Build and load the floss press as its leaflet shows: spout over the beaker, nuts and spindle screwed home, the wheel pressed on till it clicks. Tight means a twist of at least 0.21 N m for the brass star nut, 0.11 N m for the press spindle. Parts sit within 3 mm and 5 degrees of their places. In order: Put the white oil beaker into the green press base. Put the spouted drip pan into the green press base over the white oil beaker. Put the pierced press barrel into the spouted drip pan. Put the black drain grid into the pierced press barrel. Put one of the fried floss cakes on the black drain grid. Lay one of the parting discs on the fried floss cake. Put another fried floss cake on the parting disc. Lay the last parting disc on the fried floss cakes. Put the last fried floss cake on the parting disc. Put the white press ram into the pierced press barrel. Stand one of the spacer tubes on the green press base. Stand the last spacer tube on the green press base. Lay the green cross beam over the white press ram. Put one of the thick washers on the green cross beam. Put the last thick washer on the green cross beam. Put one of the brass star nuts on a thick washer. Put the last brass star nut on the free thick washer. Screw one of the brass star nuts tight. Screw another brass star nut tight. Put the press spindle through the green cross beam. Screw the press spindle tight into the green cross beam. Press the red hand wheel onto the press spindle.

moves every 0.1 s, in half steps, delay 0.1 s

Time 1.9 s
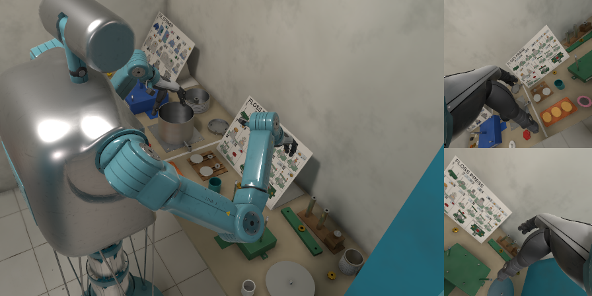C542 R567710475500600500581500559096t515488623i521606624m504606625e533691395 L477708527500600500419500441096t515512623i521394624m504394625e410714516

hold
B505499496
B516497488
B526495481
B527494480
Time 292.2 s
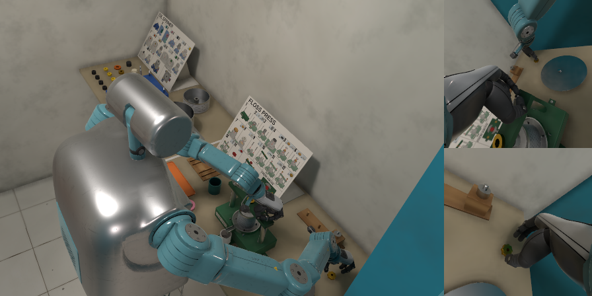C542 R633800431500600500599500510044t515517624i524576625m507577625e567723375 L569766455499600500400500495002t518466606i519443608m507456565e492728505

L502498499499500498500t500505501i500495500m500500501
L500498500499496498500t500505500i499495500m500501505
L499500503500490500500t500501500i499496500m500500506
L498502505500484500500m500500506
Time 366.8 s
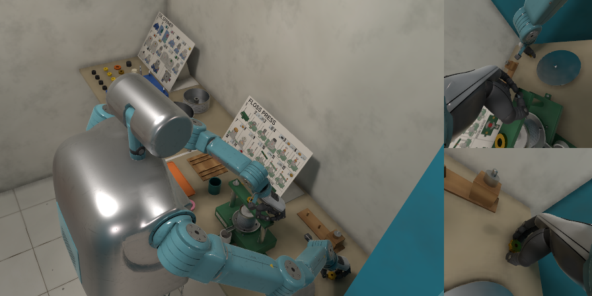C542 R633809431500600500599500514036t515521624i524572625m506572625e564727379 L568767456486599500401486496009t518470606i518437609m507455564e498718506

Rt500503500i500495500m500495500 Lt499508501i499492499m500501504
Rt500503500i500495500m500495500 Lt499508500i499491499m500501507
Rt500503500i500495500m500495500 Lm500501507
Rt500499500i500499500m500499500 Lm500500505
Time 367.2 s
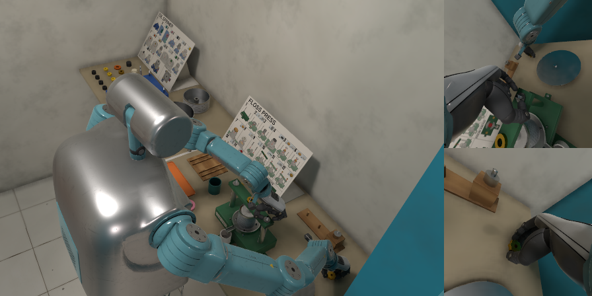C542 R633809431500600500599500514027t516524624i524566625m506566625e564727379 L569767456486599500401486496020t517477607i517429608m507456568e498718506

Rt500508498i499497499m500497498 Lm500500503
R500500500t501518495i499493497m499493496
Rt502524493i499490497m499490496
R500492500500498500500i499490497 L500492500
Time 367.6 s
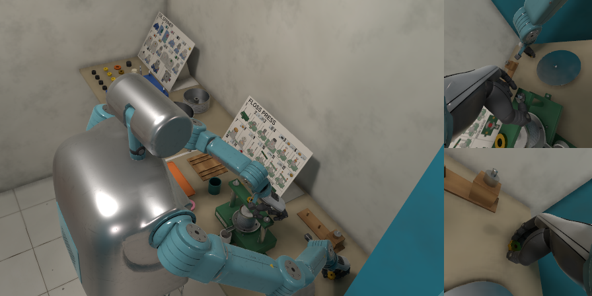C542 R633809431500600500599500514024t516526624i523564625m506565625e565727379 L569767456486599500401486496023t517480606i516426608m507456573e498718506

R498480501500494500500i498489497m500489496 L500478500
R487466506500492500500 L494462511500498500500m500500501
R468452512500490500500 L484454533499496498500
R449440519500488500500 L473454561499492498500e474480558
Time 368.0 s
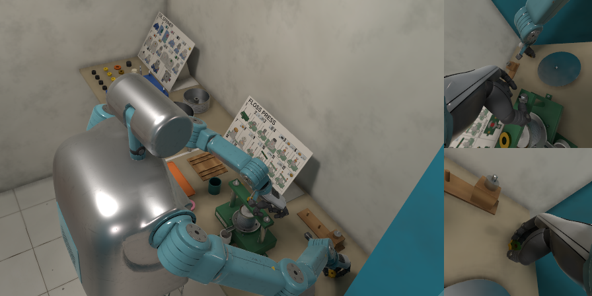C542 R632805431500600500598500518022t516527624i524564625m506565625e566725375 L568762457486599500401486495023t517480606i516426608m507456574e498716507

R433432526500488500500 L461460584500490496500e459482574
R424432530501488502500e511472462 L455466595500488496500e443488578
R422432531499488503500 L453472600500488496500e436490573
R419434530498486501500 L453474600500488496500
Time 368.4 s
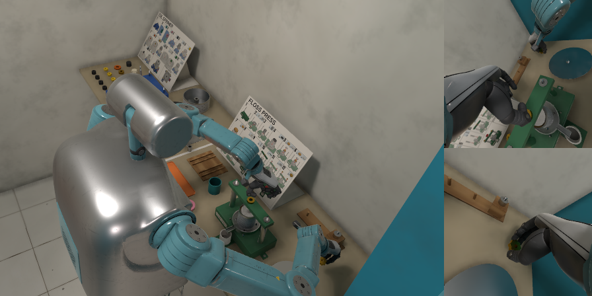C542 R619791436501600500597499526022t516527624i524564625m506565625e568721365 L561754473490599498401489488023t517480606i516426608m507456574e489713522

R417436531500486500500 L453478600503488497500
R418434533501488502500 L455478599503488497500
R418436533499488503500 L455478599500488496500
R418436533498488501500 L453478600500488496500
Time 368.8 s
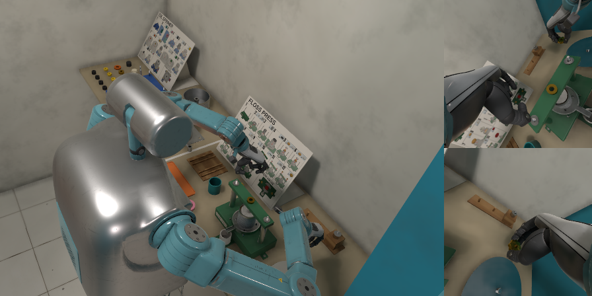C542 R602777443501600500594499535022t516527624i524564625m506565625e569717362 L551748494494600499402493479023t517480606i516426608m507456574e474711535

R416436533498488501500e510484522 L453480600503488497500e418476542
R416438533499486503500e511482528 L454480598503488497500
R416438533501486502500e509484535 L457480594502488495500
R424442530500488500500 L462484581500490496500
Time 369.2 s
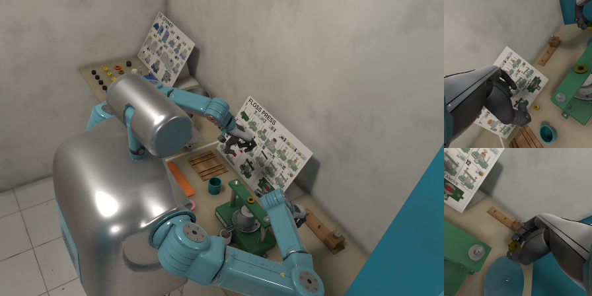C542 R584764450500600500590500544022t516527624i524564625m506565625e571714366 L542744516497600499404497471023t516480606i516426608m507456574e456707544

R435450525498488501500 L472488563501490497500
R452464520498488501500 L482492539
R468478512501490502500 L494498516502498499500
R484488507501494502500
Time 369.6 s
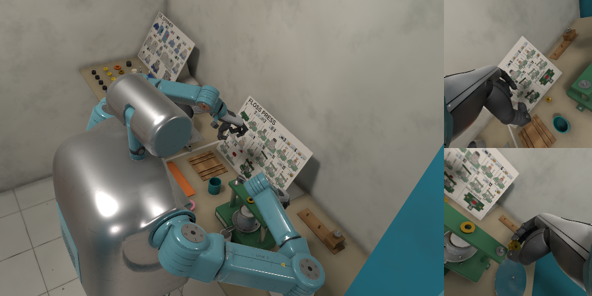C542 R570754455501600500586500551022t516527624i524564625m506565625e572712373 L536741529500600499406500465023t516480606i516426608m507456574e445704547

R495494502 L500500500
hold
Rt500522493m500490496
hold
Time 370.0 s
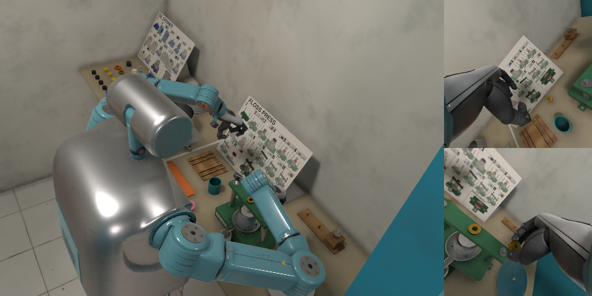C542 R568752456500600500584500554022t516527624i524564625m506565625e572711374 L536741530500600500407500464023t516480606i516426608m507456574e445704547

hold
hold
hold
R500502500
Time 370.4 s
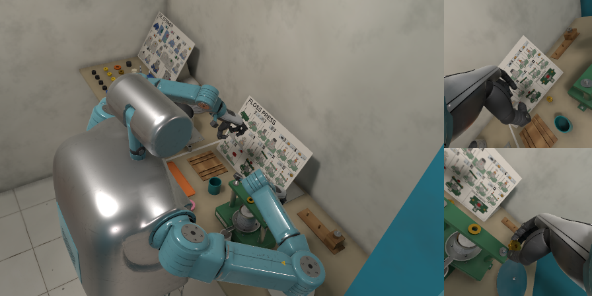C542 R568752456500600500584500554022t514527624i524564625m506565625e572711374 L536741530500600500407500464023t516480606i516426608m507456574e445704547

R500506500
R500510500
R500510500
R500510500
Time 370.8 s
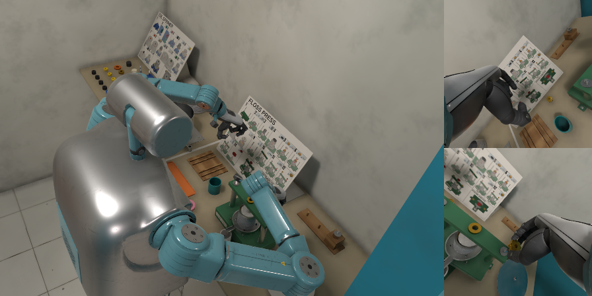C542 R568753456500600500584500554022t514527624i524564625m506565625e572712374 L536741530500600500407500464023t516480606i516426608m507456574e445704547

R500510500
R500508500t503522493
R502508499
R502510499
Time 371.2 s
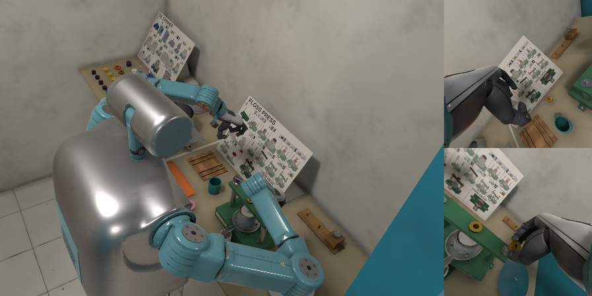C542 R568755456500600500584500554022t515527624i524564625m506565625e572713373 L536741530500600500407500464023t516480606i516426608m507456574e445704547

R500510500
R498510501
R498508501
R500506500
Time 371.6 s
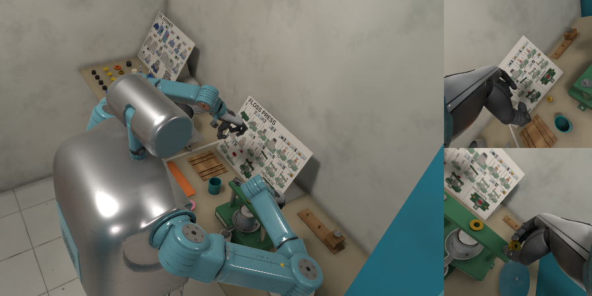C542 R568758456500600500584500554022t515527624i524564625m506565625e571714373 L536741530500600500407500464023t516480606i516426608m507456574e445704547

R500506500
hold
R500504500
hold
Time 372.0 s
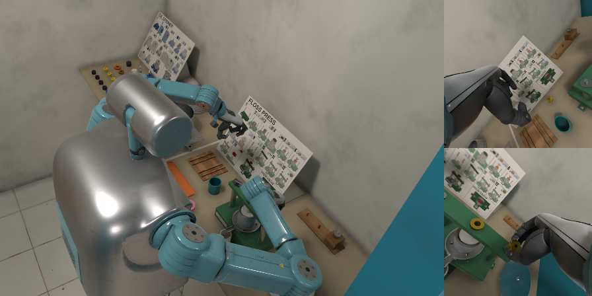C542 R568759456500600500584500554022t515527624i524564625m506565625e571715373 L536741530500600500407500464023t516480606i516426608m507456574e445704547

R500504500
R500506500
R500506500
R500508500
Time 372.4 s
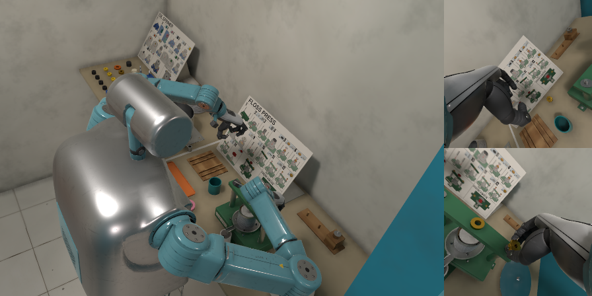C542 R568760456500600500584500554022t515527624i524564625m506565625e571715373 L536741530500600500407500464023t516480606i516426608m507456574e445704547

R500508500
R500508500
R500506500
R500504500
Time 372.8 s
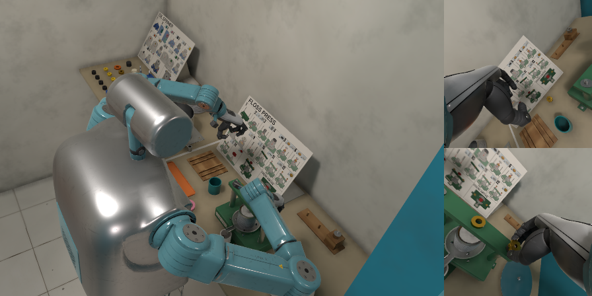C542 R568762456500600500584500554022t515527624i524564625m506565625e571716373 L536741530500600500407500464023t516480606i516426608m507456574e445704547

R500502500
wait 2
Lt500500501i500499502
Lt501505508i500493510m499499511
Lt502515516i501481517m498491532
Lt499526515i505474513m499462546
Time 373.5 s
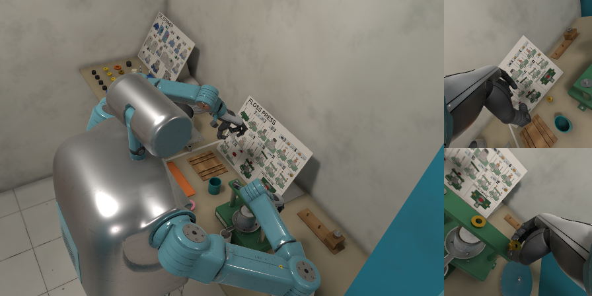C542 R568762456500600500584500554022t515527624i524564625m506565625e570716373 L536741530500600500407500464029t517483612i516421615m506457582e445704547

Lt498525508i507479505m501441537
Lt500516501m502448517
Lt499507499i503496499m501475501
Lt499504499m500490499
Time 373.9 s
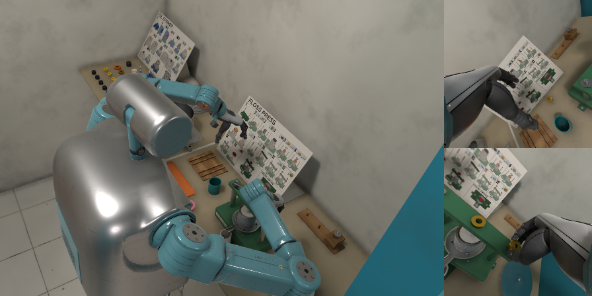C542 R568762456500600500584500554022t515527624i524564625m506565625e571716373 L536741530500600500407500464096t517509624i523395625m506399626e445704547

hold
hold
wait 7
L502504499t500497501i500501501m500501500
L506518499500504500500t500488502i500511502m500506500
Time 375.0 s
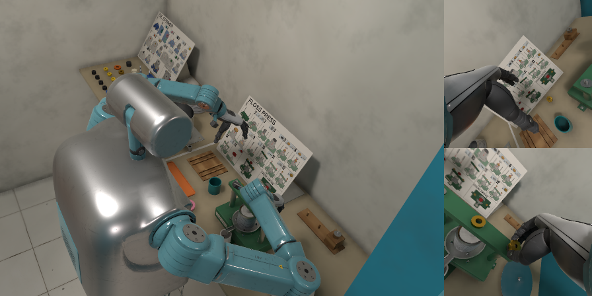C542 R568762456500600500584500554022t515527624i524564625m506565625e571716373 L536741530500600500407500464096t515512623i523394624m506393625e445704547

L512538501500510500500t500483501i500516501m500512500
L519562503500516500500m500512500
L526582504500520500500t500489500i500510500m500512500
L529596502500522500500t500489500i500511500m500512500
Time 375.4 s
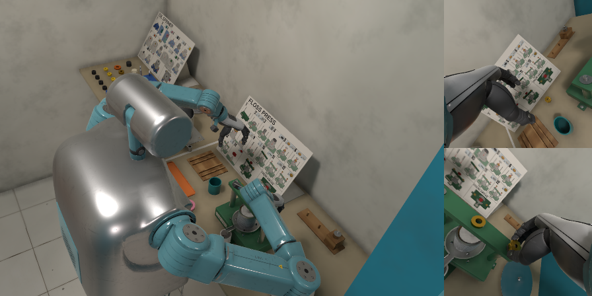C542 R568762456500600500584500554022t515527624i524564625m506565625e570716373 L538749530500600500404500471075t515497624i523409625m506404625e446707547

L531604501499522498500t500493500i500512500m500512500
L532606503499522498500t500494500i500505500m500512500e525534482
L533608505500522500500i500504500m500505500
L533606505502520499500t500497500m500505500
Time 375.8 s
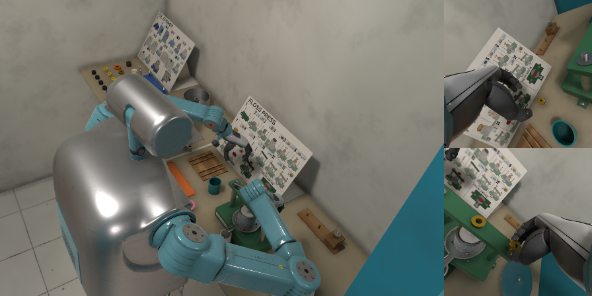C542 R568762456500600500584500554022t515527624i524564625m506565625e570716373 L544770530500600499401500487052t515487624i523421625m506419625e450715543

L531604501499520498500t500497500
R500502500 L529592502499522498500t500496500i500502500m500503500
L525578502502522499500t500499500i500501500m500501500
L519554503502518499500t500497500i500502500m500502500
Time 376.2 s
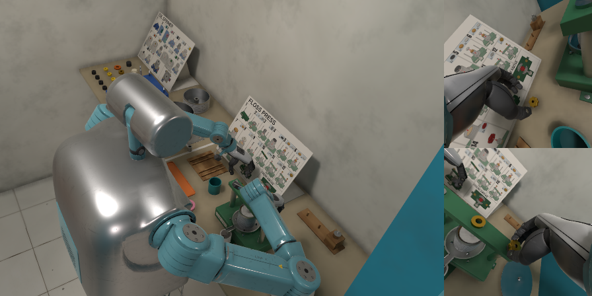C542 R568762456500600500584500554022t515527624i524564625m506565625e570716373 L551792531499600499400499503045t515483624i523423626m506424625e458723537

L510534502499512498500t499500500i501500500m500499500
L505516502499506498500
Lt500501500i500499500
hold
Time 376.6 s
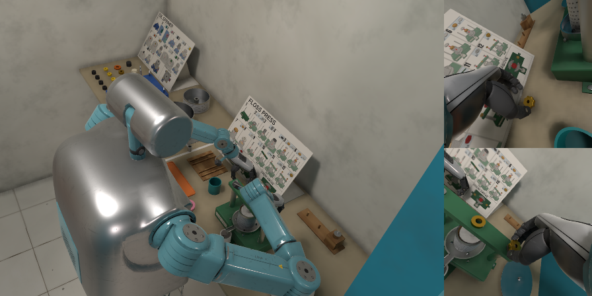C542 R568762456500600500584500554022t515527624i524564625m506565625e570716373 L554800531500600499401500512043t515482624i524424626m506424625e463726533

hold
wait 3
L498510501
L498522501501498502500
L499534498
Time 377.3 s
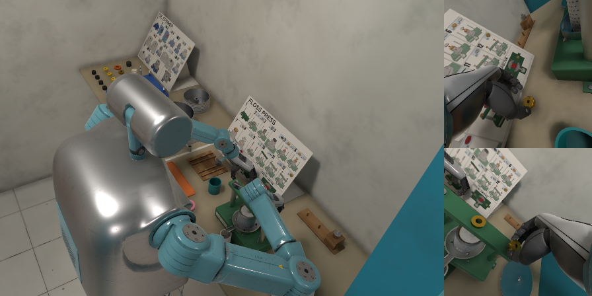C542 R568762456500600500584500554022t515527624i524564625m506565625e570716373 L554801532500600500401500512044t515483624i524424626m506423625e463726533

L502538499502496499500
L500532500
L500520500
L501508502
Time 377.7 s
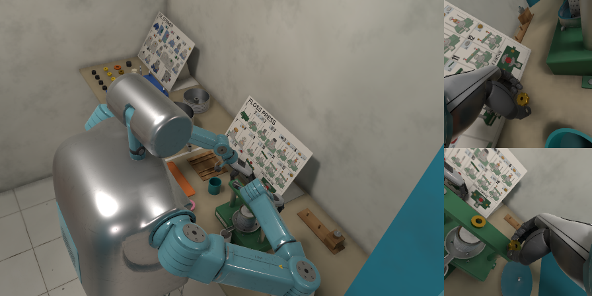C542 R568762456500600500584500554022t515527624i524564625m506565625e570716373 L554808531500600500401500510044t515483624i524424626m506423625e465730530

hold
hold
Lt500497500i500503500m500503500
Lt500495500i500505500m500505500
Lt500495500i500505500
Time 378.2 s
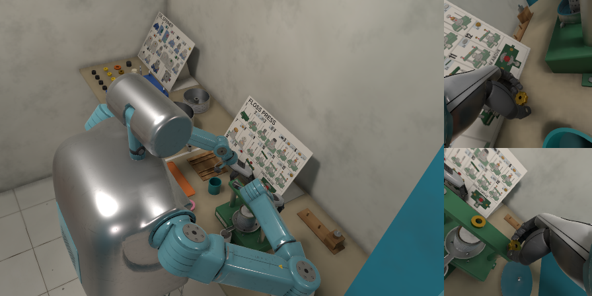C542 R568762456500600500584500554022t515527624i524564625m506565625e570716373 L554809531500600500401500510042t515482624i524425626m506425625e465730529

Lt500495500i500505500m500505500
Lt500496500i500505500m500505500
Lt500496500i500505500m500505500
Lt500496500i500506500m500505500
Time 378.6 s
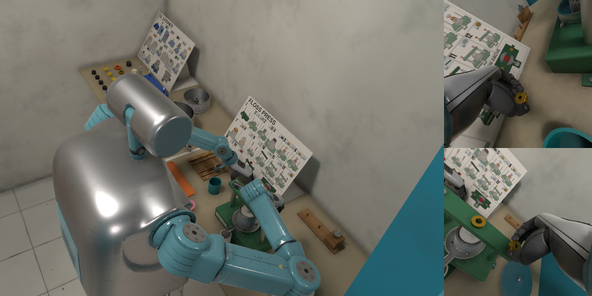C542 R568762456500600500584500554022t515527624i524564625m506565625e570716373 L554809532500600500401500510029t515476625i524432626m506432625e465730529

Lt500495500i500506500m500505500
Rt501521493i498488496m500491497 Lt500499500i500501500m500501500
Lt501490497i499504498m500503498
Lt502481494i499508497m500507496
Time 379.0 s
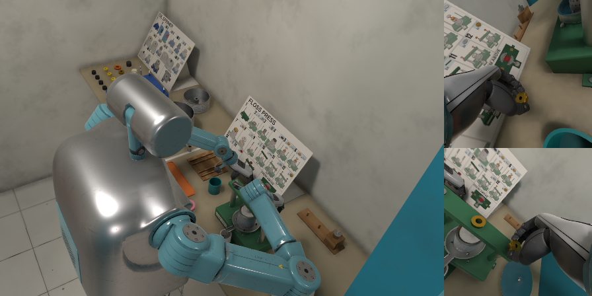C542 R568762456500600500584500554022t515527624i524564625m506565625e570716373 L554809531500600500401500510026t515475625i524435626m506434626e465730529

Lt502476492i498511496m500511495
L500498500
L500486500i498512496
L499470498e493482519
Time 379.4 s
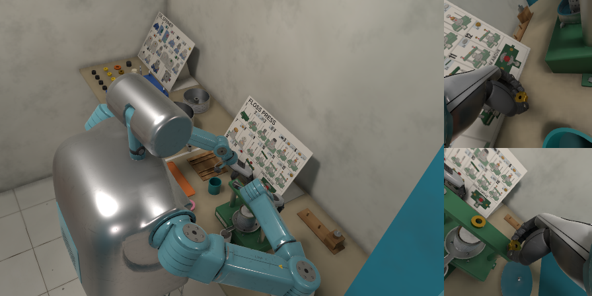C542 R568762456500600500584500554022t515527624i523564625m507565625e570716373 L554808531500600500401500510023t515472624i524435625m506434625e465730529

L498448495500498500500
L495428485
L491410471498496501500
L487402457
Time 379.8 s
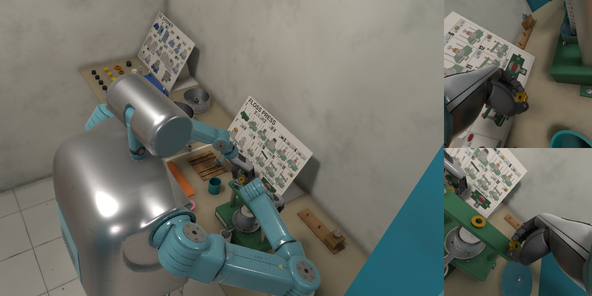C542 R568762456500600500584500554022t515527624i523564625m507565625e570716373 L553796529500600501400500509022t515472624i524435625m506434625e462725534

L485400448500498500500
L483402442500498500500
L483406438e492468517
L481408434499498503500
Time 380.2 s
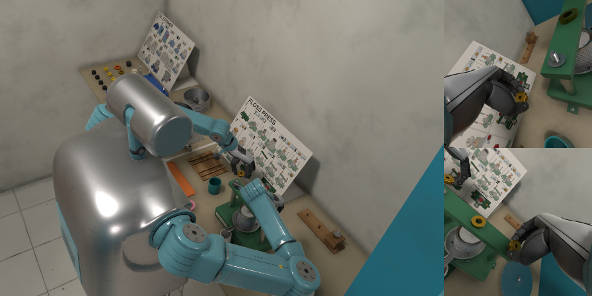C542 R568762456500600500584500554022t515527624i523564625m507565625e570716373 L549775518501600501400501507022t515472624i524435625m506434625e456719540

L479412430499496503500
L479416428
L481430434498498501500
L485448443
